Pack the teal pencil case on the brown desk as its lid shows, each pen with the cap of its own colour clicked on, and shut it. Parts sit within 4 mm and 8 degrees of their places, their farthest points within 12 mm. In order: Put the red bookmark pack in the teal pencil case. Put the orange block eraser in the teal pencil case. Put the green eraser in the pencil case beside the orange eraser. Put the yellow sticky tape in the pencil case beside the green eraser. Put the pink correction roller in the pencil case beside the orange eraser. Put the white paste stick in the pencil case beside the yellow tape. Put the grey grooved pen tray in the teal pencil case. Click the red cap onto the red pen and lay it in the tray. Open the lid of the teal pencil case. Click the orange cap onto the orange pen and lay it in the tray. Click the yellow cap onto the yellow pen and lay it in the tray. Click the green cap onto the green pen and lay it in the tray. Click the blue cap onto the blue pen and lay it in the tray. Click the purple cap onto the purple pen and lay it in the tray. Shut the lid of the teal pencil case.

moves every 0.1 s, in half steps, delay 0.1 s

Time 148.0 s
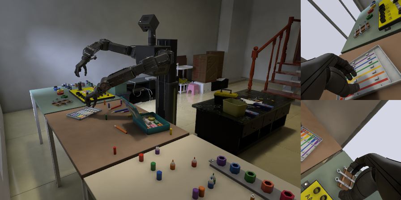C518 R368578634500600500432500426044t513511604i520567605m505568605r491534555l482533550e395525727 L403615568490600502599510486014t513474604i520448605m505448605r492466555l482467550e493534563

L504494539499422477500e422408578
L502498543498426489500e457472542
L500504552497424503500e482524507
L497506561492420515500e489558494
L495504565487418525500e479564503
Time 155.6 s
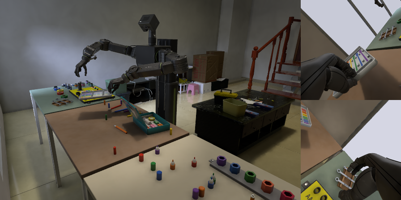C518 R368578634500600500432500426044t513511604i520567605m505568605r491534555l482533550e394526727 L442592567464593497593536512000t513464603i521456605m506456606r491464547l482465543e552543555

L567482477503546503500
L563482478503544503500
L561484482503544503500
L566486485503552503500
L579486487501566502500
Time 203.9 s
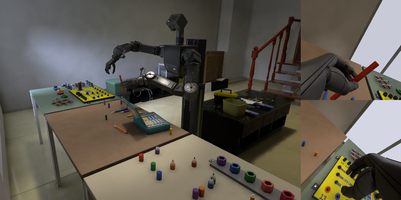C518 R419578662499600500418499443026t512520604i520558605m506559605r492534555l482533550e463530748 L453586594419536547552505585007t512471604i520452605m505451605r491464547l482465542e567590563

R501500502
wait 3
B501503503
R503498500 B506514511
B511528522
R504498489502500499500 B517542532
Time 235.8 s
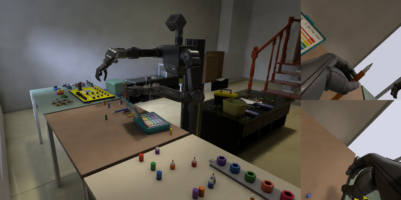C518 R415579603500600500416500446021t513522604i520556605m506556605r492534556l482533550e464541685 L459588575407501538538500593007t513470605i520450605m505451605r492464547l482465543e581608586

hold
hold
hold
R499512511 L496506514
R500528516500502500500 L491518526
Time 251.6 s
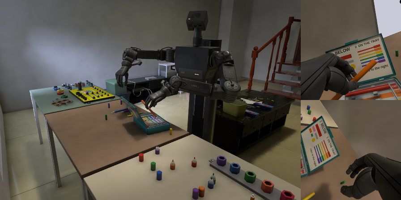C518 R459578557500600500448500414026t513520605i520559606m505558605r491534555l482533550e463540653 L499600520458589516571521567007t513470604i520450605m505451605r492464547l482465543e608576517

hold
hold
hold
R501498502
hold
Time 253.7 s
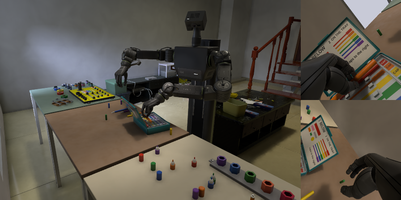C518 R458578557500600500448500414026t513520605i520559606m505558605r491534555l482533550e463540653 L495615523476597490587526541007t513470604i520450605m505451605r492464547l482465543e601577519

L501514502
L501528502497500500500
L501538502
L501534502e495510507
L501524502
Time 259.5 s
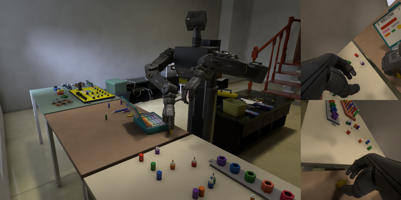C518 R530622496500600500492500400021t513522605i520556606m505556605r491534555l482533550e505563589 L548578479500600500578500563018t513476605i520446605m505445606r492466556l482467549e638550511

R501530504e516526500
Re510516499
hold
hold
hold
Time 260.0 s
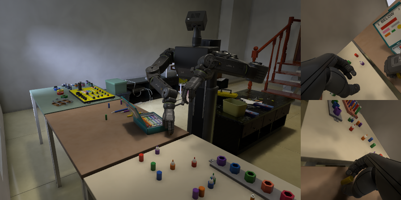C518 R530626496500600500492500400021t513522605i520556606m505556605r491534555l482533550e506566589 L548578479500600500578500563018t513476605i520446605m505445606r492466556l482467549e638549511

Rt500504500i500496500m500497500 Lt500502500i500497500m500498500
Rt500506500i500494500m500495500
Rt500506500i500494500m500494500
Rt500506500i500494500m500494500
Rt500506500i500494500m500494500
Rt500506500i500493500m500494500
R500498503t500503499i500497499m500499499
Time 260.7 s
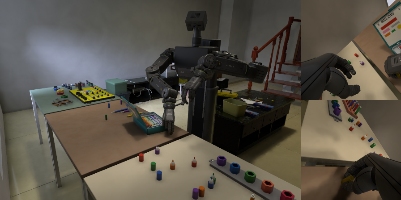C518 R530626496500600500492500400006t513529605i520548606m505548606r491534555l482533550e506566589 L548578479500600500578500563022t513478605i520443605m505443606r492466556l482467549e638549511

Rt500508497i499496498m500498498r500500499
R500496503t501511496i498496498m500497498r500500497l501500498 L498500504500502500500
R500480500 L492506509500508500500
R500458503i499494498m499495498l501500498 L486514517500518500500
R500430513500504500500r500500498l500500498 L472528529500534500500
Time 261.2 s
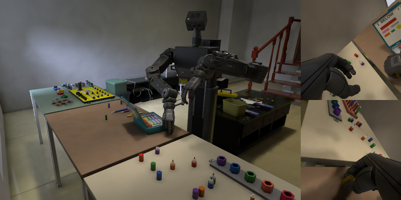C518 R530624496500600500492500400004t512531605i520548606m506548606r492534553l483533548e505565589 L547579480500600500579500561022t513478605i520443605m505443606r492466556l482467549e638550511

R502412533500508500500 L461540541499548498500
R499410575500512500500 L448554553500564500500
R493420617500514500500r500500498l500501498 L440562562500574500500
R481434653500516500500e386474588 L435568569500580500500
R470446674502516499500e386470601 L434570570500584500500
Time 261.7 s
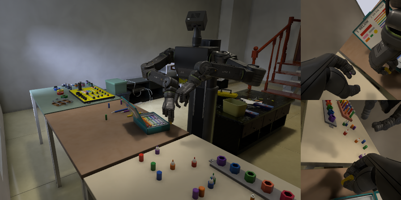C518 R529609507500600499486499401003t512531605i521548606m505547605r492534550l482533546e491559598 L539588488500600500596500528022t513478605i520443605m505443606r492466556l482467549e632555510

R456458678502516499500e391452610 L432572572500584500500
R443468679503516500500i498493498m500497499r500501499l500501499e397436620 L432572569500586500500
R421474671503516500500e406434633 L432572569498584501500
R400480660504516499500e416452651 L434570567498584501500
R375488637504516499500e431468659 L439566563498576501500
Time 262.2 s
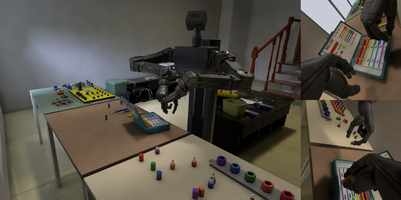C518 R519602540500600498475498403004t512531605i521547606m505547606r492534549l482535544e470549621 L526602501501600500596499472022t513478605i520443605m505443606r492466556l482467549e617563511

R353494611504516499500t503509497m500496498r500501499e448478661 L445556558501568502500
R334502574503516500500e467494642 L458544547500554500500
R322508542503518500500e480498615 L471532533500540500500
R319514508503518500500 L483518520498524501500
R320518481500516500500
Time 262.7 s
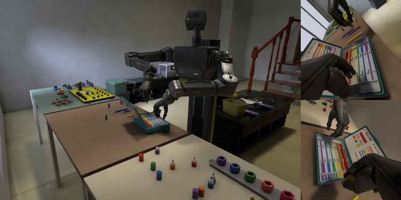C518 R489601557500600500465500406004t513531605i521547606m505547605r492535548l482535544e463547647 L516612510501600500578499437022t513478605i520443605m505443606r492466556l482467549e603567514

R325520456500516500500
R330524441498516501500 L501500502
R345528430500516503500e510510428
R368532429500516503500
R401534440500516503500
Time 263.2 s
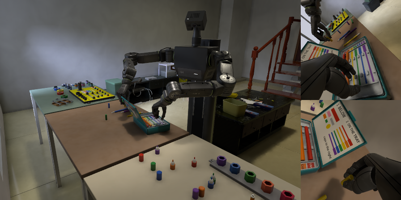C518 R456606547501600501455501411004t513531605i521547606m505547605r492535548l482535544e464549641 L515613511500600500575500434022t513478605i520443605m505443606r492466556l482467549e602567514

R432532455498514504500
R464524473497510503500
hold
hold
hold
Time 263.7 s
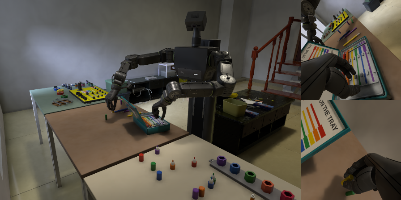C518 R444611540501600500449500414004t513531605i521547606m505547605r492535548l482535544e466552634 L515613511500600500575500434022t513478605i520443605m505443606r492466556l482467549e602568514

hold
Rt501509497i498493497m500498499
hold
R503500500 L503498500
R504500499 L504500499
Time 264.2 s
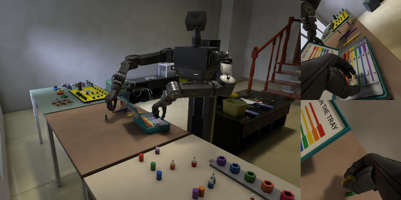C518 R444612540500600500449500414004t513531605i521547606m505547605r492535548l482535544e466552633 L515613511500600500575500434022t513478605i520443605m505443606r492466556l482467549e602568514

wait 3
L501498502
hold
hold
B498497497
B494487489
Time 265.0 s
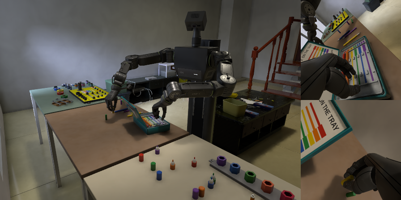C518 R444612539500600500449500414004t513531605i521547606m505547605r492535548l482535544e466552634 L516613511500600500575500434022t513478605i520443605m505443606r492466556l482467549e602568514

B487472477
B481459467
B476451459
B474448456
B475449457
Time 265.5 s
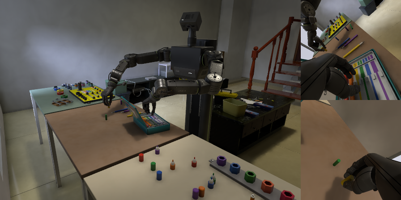C518 R428612574500600500440500420004t513531605i521547606m505547605r492535548l482535544e459552670 L495613538500600500568499427022t513478605i520443605m505443606r492466556l482467549e580568535

B479456463
R505498496 B484467472
B490480483
hold
hold
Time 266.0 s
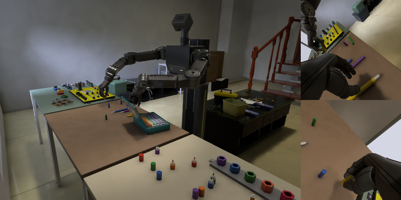C518 R415612610500600499432500427004t513531605i521547606m505547605r492535548l482535544e456552696 L479613567500600499560499420022t513478605i520443605m505443606r492466556l482467549e565568552

hold
hold
hold
hold
hold
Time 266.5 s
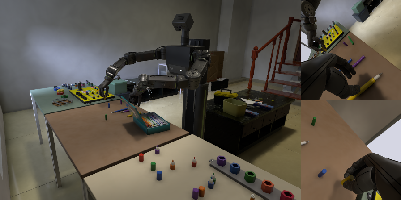C518 R416612609500600500432500427004t513531605i521547606m505547605r492535548l482535544e456552696 L479613566500600500560500420022t513478605i520443605m505443606r492466556l482467549e565568552

hold
L503518500
L503536503
L503562503
L501578502
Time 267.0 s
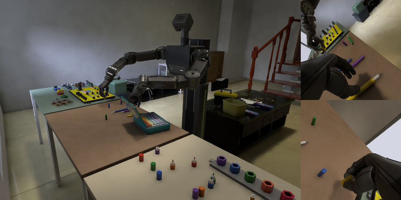C518 R416612609500600500432500427004t513531605i521547606m505547605r492535548l482535544e456552696 L479616566500600500560500420022t513478605i520443605m505443606r492466556l482467549e565570552

L501578502
L501562502
L501538502
hold
hold
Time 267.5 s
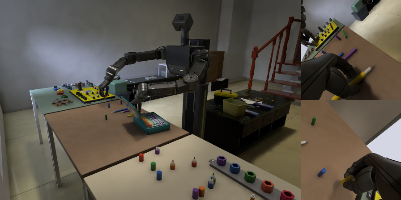C518 R416612609500600500432500427004t513531605i521547606m505547605r492535548l482535544e456552696 L479629566500600500560500420022t513478605i520443605m505443606r492466556l482467549e564575555

hold
hold
Lt500494500i500504500m500505500
hold
Li500504500m500506500
Lt500495500i500504500m500506500
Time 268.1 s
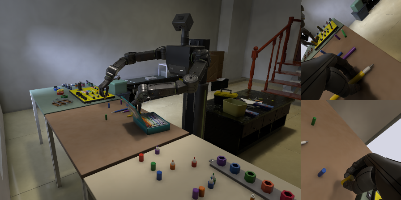C518 R416612609500600500432500427004t513531605i521547606m505547605r492535548l482535544e456552696 L479629566500600500560500420015t513474605i520446605m505447605r492466556l482467549e564575555

Lt500495500i500504500m500506500
Lt500494499i500504500m500506499
Lt500499499i500505500m500500499
Li500505500m500500499
Lt500492498i499501499m500504498r500500499
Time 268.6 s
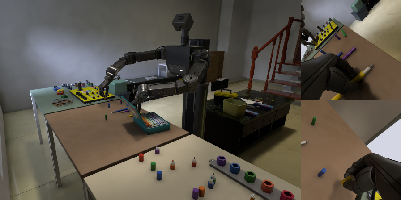C518 R416612609500600500432500427004t513531605i521547606m505547605r492535548l482535544e456552696 L479629566500600500560500420009t513473605i520452606m505451605r492466556l482467549e564575555

Lt501485496i499503498m499507498r500500498l501499499
Lt502480494i498505497m499509497r500500497l501500498
Lt502482494l501500498
L501492502i499507497r500500498l500500498
L501474502t502484494m500509495r500500498l500500498
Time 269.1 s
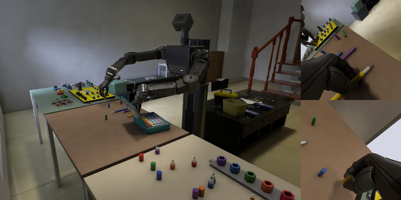C518 R416612609500600500432500427004t513531605i521547606m505547605r492535548l482535544e456552696 L479629566500600500560500420007t512471605i519451605m505452606r492466553l483467548e564575555

L501456502503494497500r500500498
L503446500508486493500i499507498r500500498l500500498
L503446503519470489500
L502452506529454485500t501484494m499509496r500500498l500499498e514488488
L503456513544442486500e528498486
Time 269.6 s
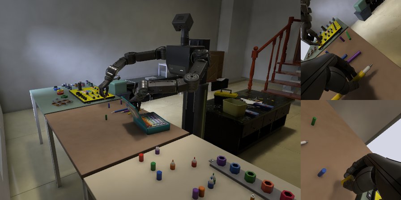C518 R416612609500600500432500427004t513531605i521547606m505547605r492535548l482535544e456552696 L479621567504600505567501426007t513471605i520451605m506452605r492467550l482467545e565572553

L504462517553434491500
L507464523560432499500r500499499l500499499
L508468528562432507500
L509468529561432513500
L509470529561432519500r499499499
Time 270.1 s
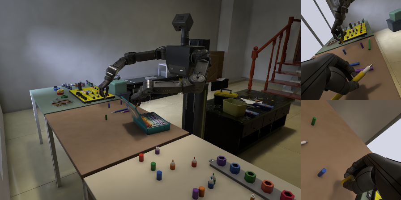C518 R416612609500600500432500427004t513531605i521547606m505547605r492535548l482535544e456552696 L480613572494589544593521471007t513471605i520451605m506452606r492466548l482465543e577576551

R510494497 L508472525559430520500
R524488488500498500500 L506474519559430520500e580528505
R540478473500496500500 L503478513557434517500
R555470463500494500500 L501484504550440512500
R564464455500492500500 L499488498543446510500
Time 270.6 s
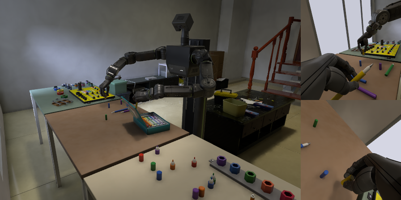C518 R419610607500600500433500426004t513531605i521547606m505547605r492535548l482535544e456551695 L479608576462568563592533520007t513471605i520451605m506452606r491465548l482465543e592581551

R572460451500492500500 L499488496541452507500e524498498
R576454448500492500500 L499488496539456509500e525544526
R581450444500492500500 L498488494542458509500e528594563
R588444440500492500500 L495492488542454509500
R603436430500490500500 L496496477548446509500
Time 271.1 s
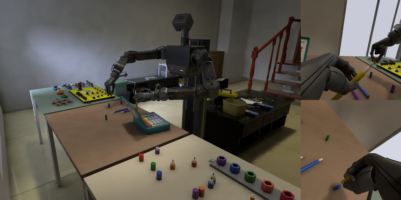C518 R433602597500600500437500422004t513531605i521547606m505547605r492535548l482535544e457548689 L478605575439548563579527556007t513471605i520451605m506452606r491465548l482465543e597590557

R617426421500488500500e514462427 L498502470553438512500
R627422412500486500500e522458415 L500508466557430520500e499606633
R633420409500486500500e529456409 L503512466555428524500e461622734
R633426409500486500500e537462405 L502512475547428530500e440598755
R626440413500484500500e541470407 L503520482539434533500e426576767
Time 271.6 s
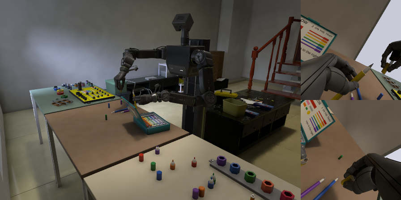C518 R456588580500600500443500418004t513531605i521547606m505547605r492535548l482535544e461540673 L475604570413520545547509588007t513471605i520451605m506452606r491465548l482465543e595615592

R607470429500482500500 L505534490525446526500e440532700
R584504444500482500500 L504538499514462519500e458510632
R551532467t503509498m500497499 L501542502508478512500e478502569
R522542486 L498540504e492500528
R506532498 L498528504e497500505
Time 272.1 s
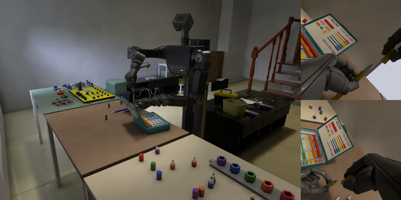C518 R474585568500600501452500412004t513530605i521547606m505547605r492535548l482535544e467540662 L476610567402501519519500598007t513471605i520451605m506452606r491465548l482465543e588619618

hold
L501504504500498500500
L501500502t500485495m499510495r500499499
L501498502
hold
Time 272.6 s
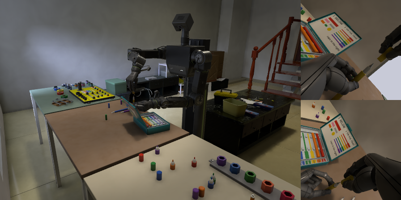C518 R474589568500600500453500412004t514530605i521547606m505547605r492535548l482535544e467541662 L476613567401500517517500599007t513471605i520451605m506452605r491465547l482465543e588619618

hold
hold
L500498503
R500498503
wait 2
Rt501510497
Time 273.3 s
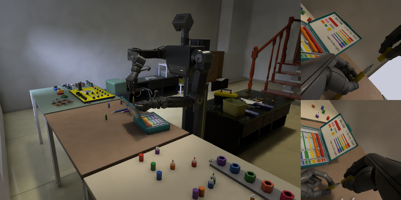C518 R474589568500600500453500412004t514530605i521547606m505547605r492535548l482535544e466541662 L475613567401500517517500599007t512471605i520451605m506452605r491464547l482465543e587619619

hold
hold
R500508500497500497500 L502500499498500501500
R500518500 L500500497496500501500
R500526500496500495500
R500530500 L500500500496500501500
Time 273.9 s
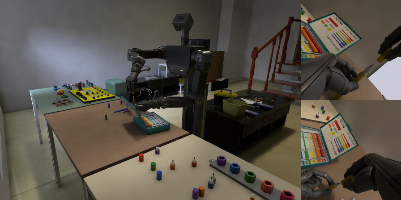C518 R474590568501600499453500412004t513530605i521547606m505547605r492535548l482535544e466543663 L475613567401500517517501599007t512471605i520451605m506452605r491464547l482465543e587619618

R501530502
R501526502
R501524502
R501524502
R501522502
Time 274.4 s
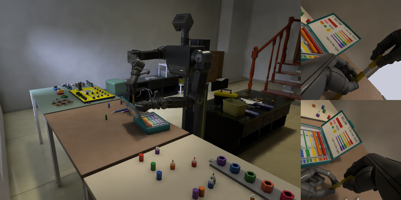C518 R473596567502600498453500412004t513530605i521547606m505547605r492535548l482535544e466546663 L475613567401500517517502599007t512471605i520451605m506452605r491464547l482465543e588619618

R501518502
R501512502
hold
hold
hold
